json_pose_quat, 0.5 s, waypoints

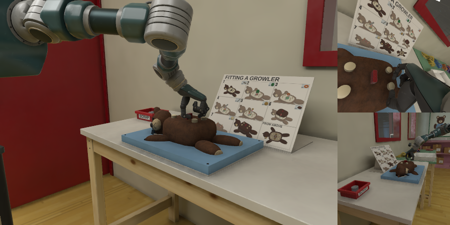R 454 -410 89, -2 -2 -100, 64 -77 1, 15, tips 17 25 107, 24 67 108, 6 45 64, -10 43 57, -22 41 51. Base. Camera -388 -809 308, 84 51 -20, 52 -86 -2
{"arm": {"position": [0.454, -0.410, 0.089], "rotation": [0.007, 0.940, 0.342, -0.011], "gripper": 0.015, "thumb": [0.017, 0.025, 0.107], "index": [0.024, 0.067, 0.108], "middle": [0.006, 0.045, 0.064], "ring": [-0.010, 0.043, 0.057], "little": [-0.022, 0.041, 0.051]}, "base": [0.000, 0.000, 0.000]}

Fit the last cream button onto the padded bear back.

{"arm": {"position": [0.449, -0.389, 0.147], "rotation": [-0.001, 0.925, 0.381, -0.007], "gripper": 0.059, "thumb": [0.018, -0.007, 0.124], "index": [0.016, 0.099, 0.125], "middle": [0.006, 0.043, 0.073], "ring": [-0.010, 0.040, 0.064], "little": [-0.021, 0.039, 0.059]}, "base": [0.000, 0.000, -0.001]}
